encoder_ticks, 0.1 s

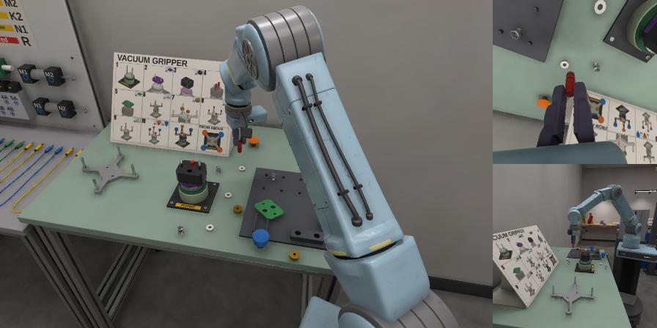R joints 32 43 -16 84 -3 63 -32, 505 -387 144, 2 0 -100, 59 81 1, 10. Torso joints 561. Base. Camera 149 261 651, 35 -70 -62, -89 -46 2
2410,2542,1871,2999,2010,2767,1683,10,561,0,0,2048

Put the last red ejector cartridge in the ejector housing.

2347,2509,1859,3012,2003,2790,1750,6,561,0,0,2048
